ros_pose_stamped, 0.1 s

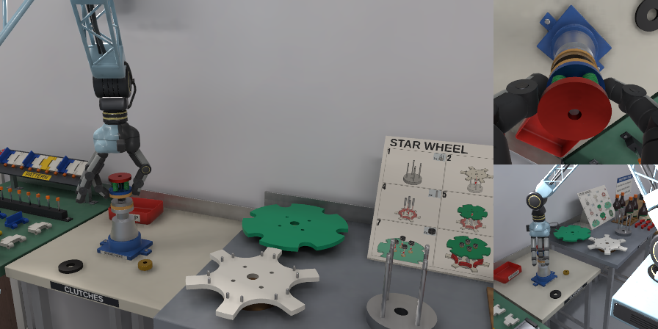R 671 40 173, -2 -1 -100, -65 76 1, 51, tips 0 -39 176, 30 98 175, 0 36 178, -30 100 174. Base. Camera -260 -703 595, 88 37 -29, 39 -92 1
pose: {position: {x: 0.6711, y: 0.0399, z: 0.1729}, orientation: {x: 0.347, y: -0.938, z: 0.000, w: 0.009}}
gripper: {position: 0.0511}
thumb: {thumb_x: 0.0000, thumb_y: -0.0386, thumb_z: 0.1755}
index: {index_x: 0.0303, index_y: 0.0984, index_z: 0.1752}
middle: {middle_x: 0.0000, middle_y: 0.0358, middle_z: 0.1778}
ring: {ring_x: -0.0303, ring_y: 0.1003, ring_z: 0.1745}
base: {forward: 0.0000, left: 0.0000, turn_left: 0.000}

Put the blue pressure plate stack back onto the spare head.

pose: {position: {x: 0.6716, y: 0.0387, z: 0.1657}, orientation: {x: 0.347, y: -0.938, z: 0.000, w: 0.008}}
gripper: {position: 0.0362}
thumb: {thumb_x: 0.0000, thumb_y: -0.0248, thumb_z: 0.1727}
index: {index_x: 0.0303, index_y: 0.0983, index_z: 0.1753}
middle: {middle_x: 0.0000, middle_y: 0.0148, middle_z: 0.1719}
ring: {ring_x: -0.0303, ring_y: 0.1007, ring_z: 0.1743}
base: {forward: -0.0002, left: 0.0000, turn_left: 0.000}
